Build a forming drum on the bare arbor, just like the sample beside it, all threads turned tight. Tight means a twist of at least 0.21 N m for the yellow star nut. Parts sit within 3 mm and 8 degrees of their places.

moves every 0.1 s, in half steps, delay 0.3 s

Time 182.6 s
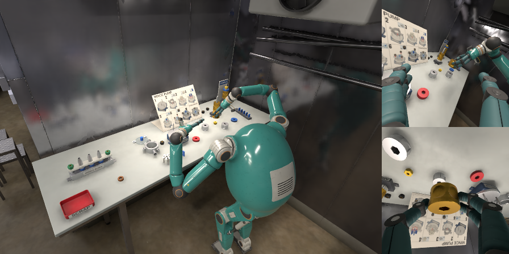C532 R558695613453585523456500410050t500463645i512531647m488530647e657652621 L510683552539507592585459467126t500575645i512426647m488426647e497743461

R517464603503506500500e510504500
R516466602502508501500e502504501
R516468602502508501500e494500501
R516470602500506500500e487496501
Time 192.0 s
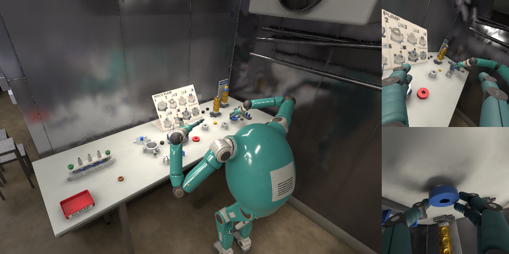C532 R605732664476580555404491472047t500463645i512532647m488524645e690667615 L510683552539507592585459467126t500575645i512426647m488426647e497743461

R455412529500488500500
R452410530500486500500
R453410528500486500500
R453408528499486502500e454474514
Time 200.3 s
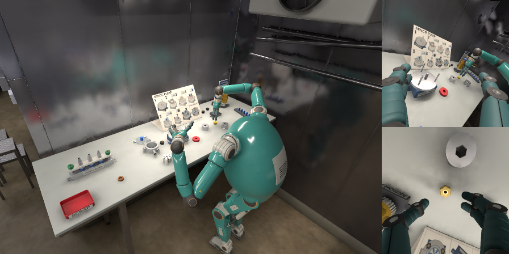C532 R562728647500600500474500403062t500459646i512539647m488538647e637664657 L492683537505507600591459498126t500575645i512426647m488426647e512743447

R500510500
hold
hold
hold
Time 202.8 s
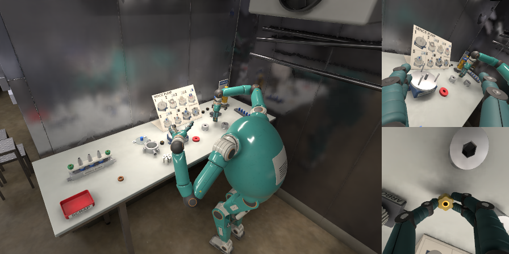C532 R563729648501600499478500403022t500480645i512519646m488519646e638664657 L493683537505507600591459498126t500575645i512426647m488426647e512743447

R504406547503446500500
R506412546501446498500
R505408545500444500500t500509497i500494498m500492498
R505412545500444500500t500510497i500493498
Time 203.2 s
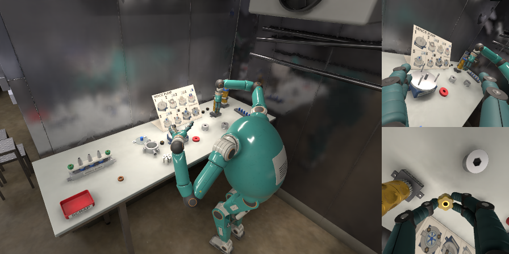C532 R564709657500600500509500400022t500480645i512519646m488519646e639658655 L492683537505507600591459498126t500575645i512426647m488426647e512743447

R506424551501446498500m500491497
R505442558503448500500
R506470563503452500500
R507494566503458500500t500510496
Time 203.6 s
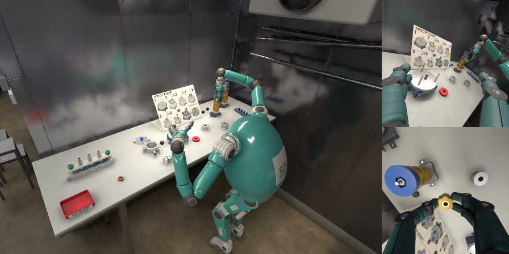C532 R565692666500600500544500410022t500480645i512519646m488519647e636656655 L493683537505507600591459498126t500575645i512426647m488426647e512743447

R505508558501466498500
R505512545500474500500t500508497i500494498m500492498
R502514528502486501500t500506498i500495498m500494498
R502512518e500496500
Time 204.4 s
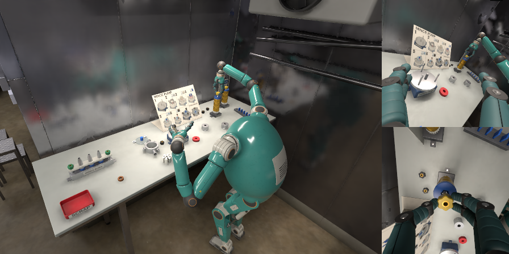C532 R566687687500600501580500440022t500480645i512519646m488519647e630655655 L492683537505507600591459499126t500575645i512426647m488426647e512743447

R499506504
R499508504500500497500
R499508504
R499508504
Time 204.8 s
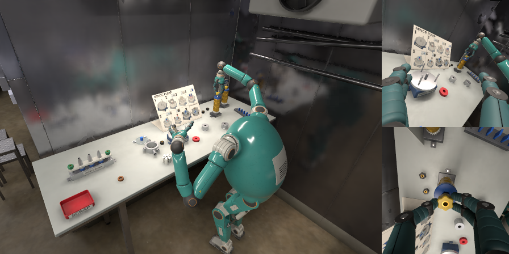C532 R566688687500600501580501440022t500480645i512519646m488519647e630656656 L492683537505507600591459498126t500575645i512426647m488426647e512743447

R500508503
R500508503
R499508502
R500510500
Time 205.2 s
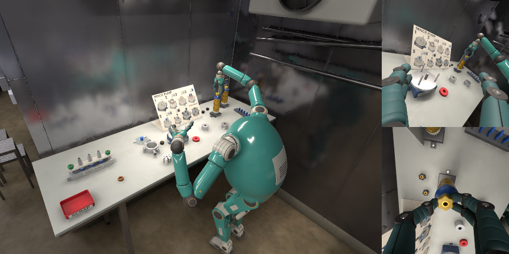C532 R566690688501600501580500440022t500480645i512519646m488519647e629656656 L492683537505507600591459498126t500575645i512426647m488426647e512743447

R500500500t500509497i500495499m500493498
Rt500510497
Ri500494499
Rm500492498
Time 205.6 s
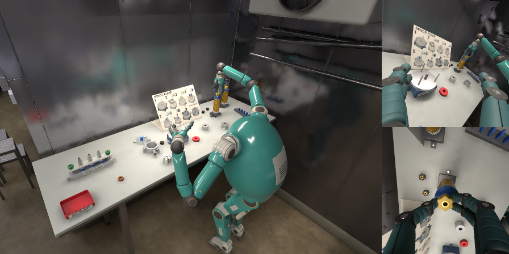C532 R566690688501600501580500440022t500480645i512519646m488518646e630657656 L493683537505507600591459498126t500575645i512426647m488426647e512743447

Rt500509497
hold
Rt500507498i500495499m500494499
R502496501
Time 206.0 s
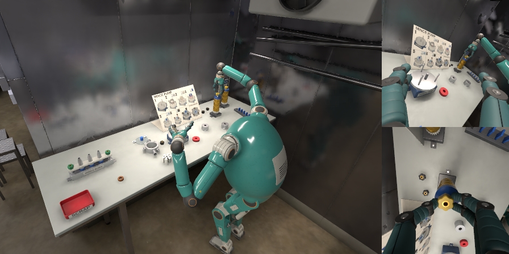C532 R566690688501600501580500440021t500480645i512519646m488519646e629657656 L492683537505507600591459498126t500575645i512426647m488426647e512743447

R502494501498500499500i500495498m500493498
hold
R499498502
hold
hold
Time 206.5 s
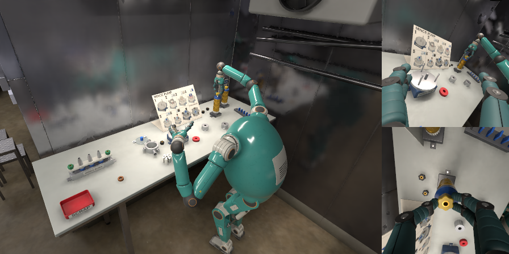C532 R566689688502600500580499440022t500480645i512519646m488519647e629656656 L492683537505507600591459498126t500575645i512426647m488426647e512743447

hold
R500500497499500502500
R500500493
R500502493
R499504494
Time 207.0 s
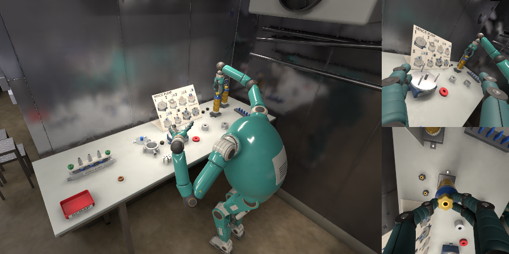C532 R566689689501600500580499440022t500480645i512519646m488519647e629656656 L492683537505507600591459498126t500575645i512426647m488426647e512743447

R500506497499500502500
R501508498
R501510498
R500508500
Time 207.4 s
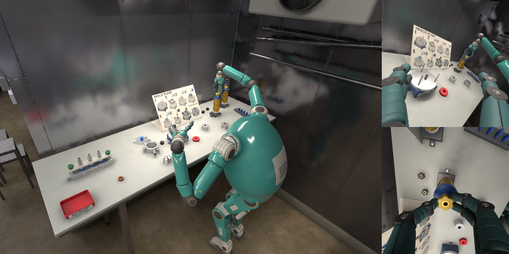C532 R566690687501600500580499440022t500480645i512519646m488519647e630656656 L492683537505507600591459498126t500575645i512426647m488426647e512743447

R500506500
Rt500509497
R500500500
Rm500493498
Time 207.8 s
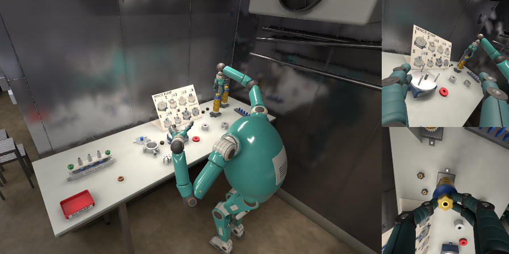C532 R566691687500600499580500440022t500480646i512519646m488518647e631657656 L492683537505507600591459498126t500575645i512426647m488426647e512743447

hold
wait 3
R500500500500514500500t500508497i500496499m500494498
R500502500500532500500t500510497i500495499m500492498
R500502500500550500500t500511496i500494498m500492497
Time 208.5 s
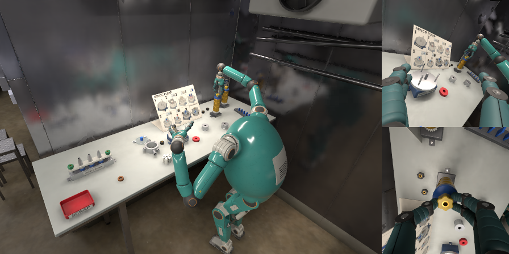C532 R566691687500600499580499440022t500480645i512519646m488518647e631657656 L492683537505507600591459498126t500575645i512426647m488426647e512743447

R500502500500564500500i500493498m500491497
R500502500500582500500t500513495i500492498m500490497
R500500500500596500500t500514494i500491497m500489496
R497502500497602500500t500515494m500488496e500492497
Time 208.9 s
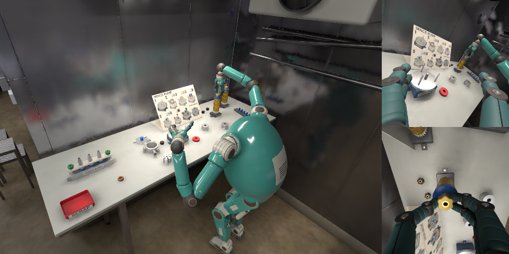C532 R566691687500600500560500420021t500480645i512519646m488518647e631657656 L492683537505507600591459498126t500575645i512426647m488426647e512743447

R497502500499606502500t500512495i500492498m500490497
R497500500499606502500t500510496i500493498m500491497
R497500500500604500500t500512496i500492498m500490497
R497502500500604500500t500514495i500491497m500489496
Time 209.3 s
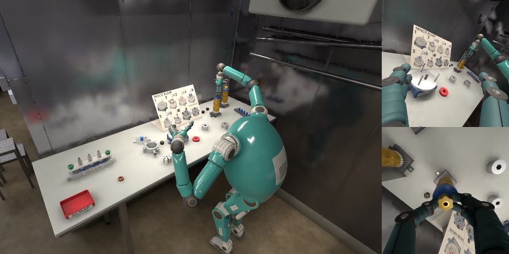C532 R566691687500600500484499401021t500481645i512519646m488518646e631656656 L493683537505507600591459498126t500575645i512426647m488426647e512743447

R499502502499606502500t500515494m500488496e500494500
R499500502499604502500
R498500503499604502500
R498502503499606502500
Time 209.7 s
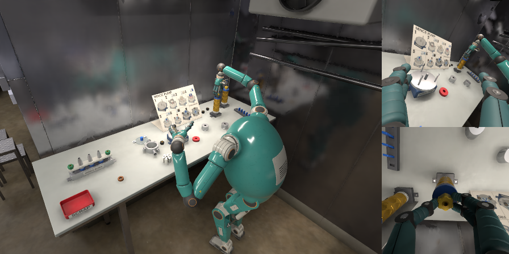C532 R566691687500600500419500442021t500480645i512518646m488518646e631656656 L493683537505507600591459498126t500575645i512426647m488426647e512743447

R498502503500606500500e500492497
R498502503500604500500
R498500503499604502500
R498502503499604502500
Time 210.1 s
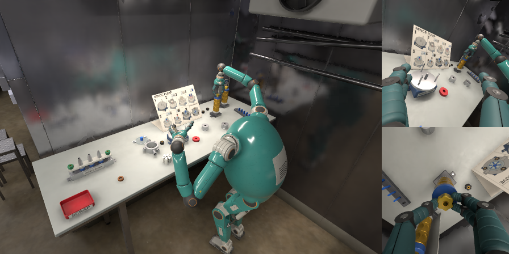C532 R566692687499600500400499506021t500480645i512518646m488518646e631656656 L493683537505507600591459498126t500575645i512426647m488426647e512743447

R500502503500606500500
R500502503500606500500e501494498
R500502503499604502500
R500502503499604502500
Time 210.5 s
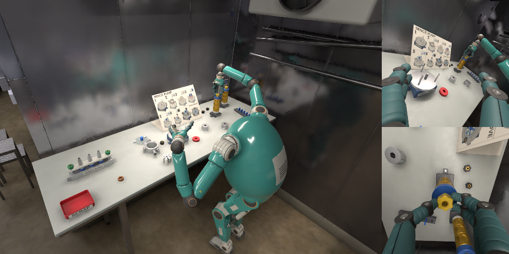C532 R566692687500600500433500575021t500480645i512518646m488518646e631655655 L493683537505507600591459498126t500575645i512426647m488426647e512743447

R500502503500606500500
R500502503500606500500e502492497
R500502503500604500500
R500502503500606500500
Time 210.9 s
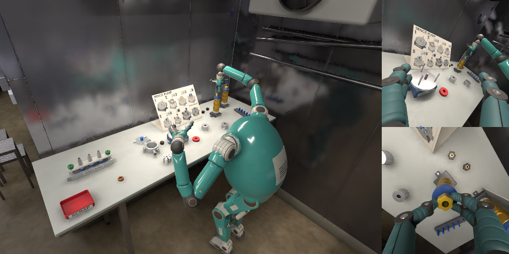C532 R566692687500600500515500599021t500480645i512518646m488518646e632654655 L493683537505507600591459498126t500575645i512426647m488426647e512743447

R500502503499606502500
R500502500499604502500
R500502500498606499500e500494497
R500502500498604499500
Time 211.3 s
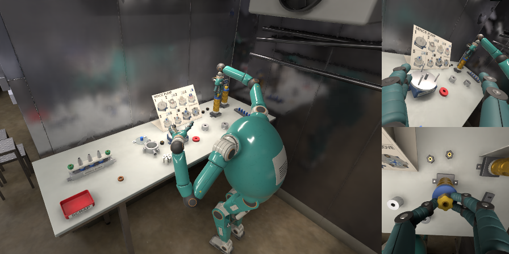C532 R566692687501600500574499567021t500480645i512518646m488518646e632653655 L492683537505507600591459498126t500575645i512426647m488426647e512743447

R500502500500598500500
R500502500500562500500
R500502500500522500500
hold
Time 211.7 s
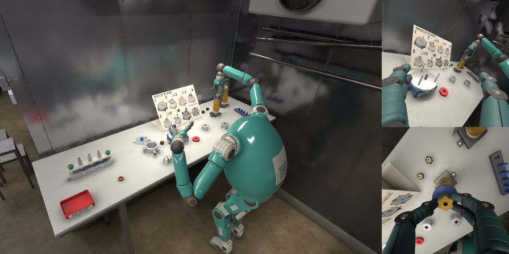C532 R566692687501600500599499487021t500480645i512518646m488518646e631652654 L492683537505507600591459498126t500575645i512426647m488426647e512743447

hold
R500498500500498500500t500511496i500493498m500492497
R500494500500494500500t500504499i500498500m500497499
R499494502499486502500t500499500i500501500m500501500
R499494502499474502500t500498500i500502500m500502500
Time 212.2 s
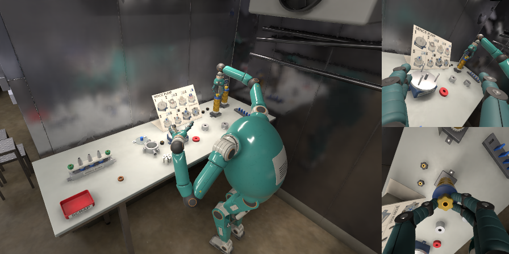C532 R566692687501600500597499478021t500480645i512518646m488518646e631652654 L493683537505507600591459498126t500575645i512426647m488426647e512743447

R499496502502444501500t500497500i500503500m500503500e498494499
R499498502503414500500t500496500i500504500m500503500
R500500500501400498500t500493500i500507500m500508500
R500502500500396500500i500506500
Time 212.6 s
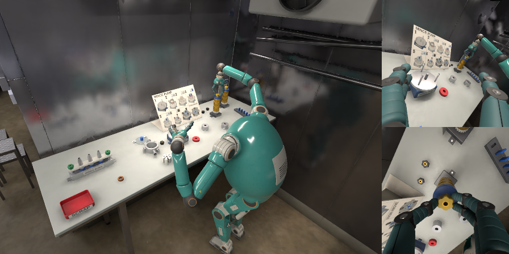C532 R566691687500600499600500493025t500478645i512520646m488520647e631652654 L493683537505507600591459498126t500575645i512426647m488426647e512743447

R500500500500396500500
R500500500500396500500
R500500500502396501500i500501500e503498500
R500500500503396500500i500501500
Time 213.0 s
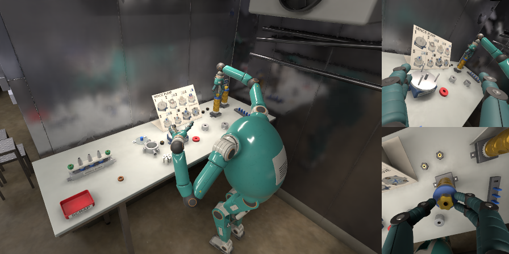C532 R566691687500600500578500563038t500472645i512527646m488527647e631653655 L492683537505507600591459498126t500575645i512426647m488426647e512743447

R501500498501396498500
R500502500500396500500
R500500500500396500500
R502500501501396498500e504500498
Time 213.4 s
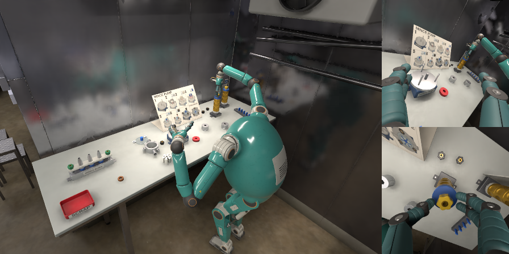C532 R566690687500600501521499598040t500471645i512528646m488528647e631653655 L492683537505507600591459498126t500575645i512426647m488426647e512743447

R500500500503398500500
R500500500502396501500
R500500500500396500500
R500500500501396498500
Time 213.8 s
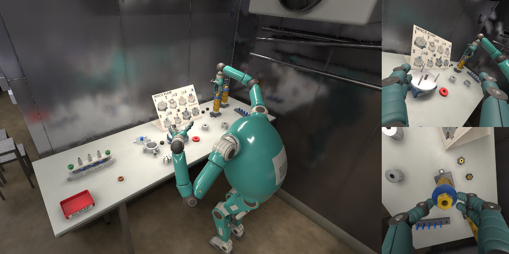C532 R566691687500600500447500585040t500471645i512528646m488528647e631654655 L492683537505507600591459498126t500575645i512426647m488426647e512743447

R500500500501396498500e497500500
R500500500500396500500
R500500500500396500500
R500500500501396498500
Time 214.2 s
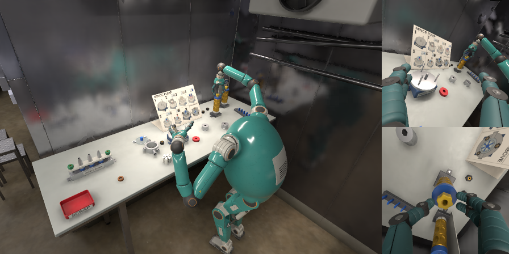C532 R566691687500600501403499523040t500471645i512528646m488528647e631655655 L493683537505507600591459498126t500575645i512426647m488426647e512743447

R500500500501396498500e498496499
R500500500500396500500
R500500500502396501500
R500502500501396498500
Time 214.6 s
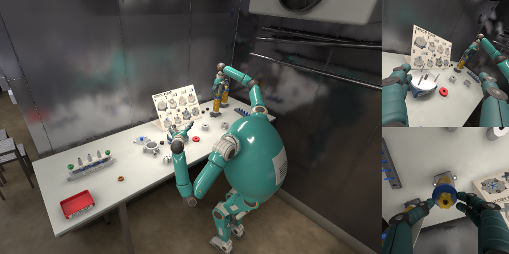C532 R566691687500600500420500440040t500471645i512528646m488528647e631656656 L493683537505507600591459498126t500575645i512426647m488426647e512743447

R500500500501396498500
R499500502500398500500
R500500500500396500500e501500498
R500500500502404501500
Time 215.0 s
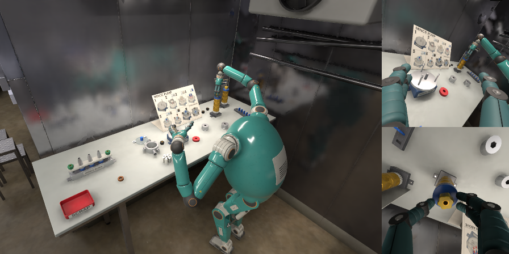C532 R566691687500600500475500403040t500471645i512528646m488528647e631656656 L493683537505507600591459498126t500575645i512426647m488426647e512743447

R500498500502440501500
R500500500500478500500
hold
hold
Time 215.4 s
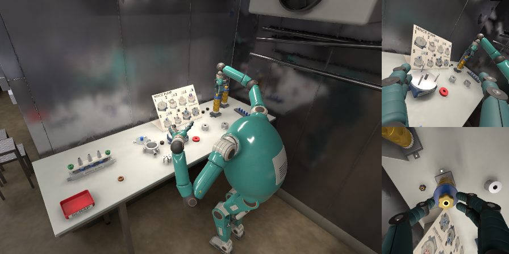C532 R566691687500600499548499412040t500471645i512528646m488528647e630657656 L492683537505507600591459499126t500575645i512426647m488426647e512743447

R500500500500504500500t500504500i500496500m500496500
R500500500500506500500t500511500i500488500m500488500
R500500500500514500500t500511500m500488500
R500500500500528500500t500511500i500488500m500488500
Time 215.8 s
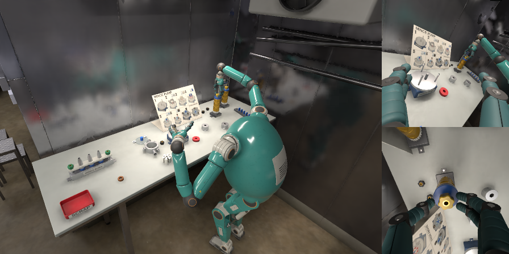C532 R566691687500600499556499417040t500471645i512528646m488528647e630657656 L492683537505507600591459498126t500575645i512426647m488426647e512743447

R500500500500560500500t500503499i500498499m500498499
R500500500500592500500t500508497i500495498m500494497
R500500500500608500500t500513494i500492496m500490495e501492498
R498500499499612502500t500514494i500491496m500489496
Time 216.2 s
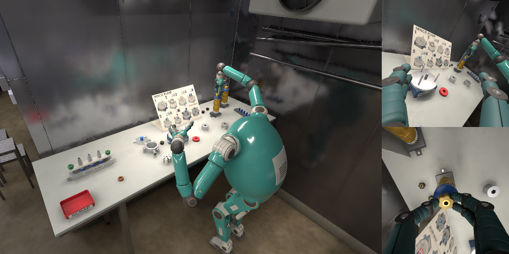C532 R566691687500600499541500409022t500480646i512518647m488519648e630657656 L493683537505507600591459498126t500575645i512426647m488426647e512743447

R498500499499612502500t500515494i500489496m500487496
R497498500499612502500
R497498500499612502500i500490497e498492499
R497498500499612502500
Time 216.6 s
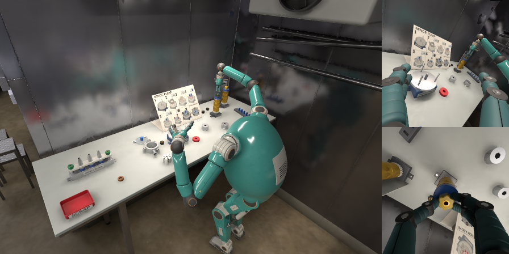C532 R566691687500600500473500404020t500481645i512518646m488519646e631656656 L493683537505507600591459498126t500575645i512426647m488426647e512743447

R497498500499612502500
R496498502499612502500
R496500502499612502500e498494499
R496500502500612500500
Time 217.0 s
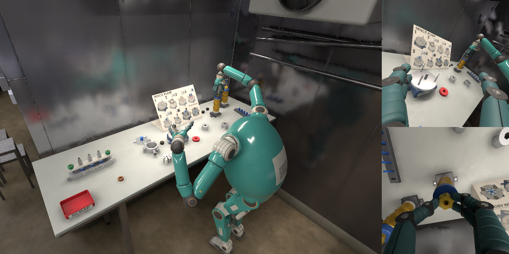C532 R567691687500600500406500465020t500481645i512517646m488518647e631656655 L493683537505507600591459498126t500575645i512426647m488426647e512743447

R496498502500612500500
R498500503499612502500e502492497
R498500503499612502500
R498500503499612502500
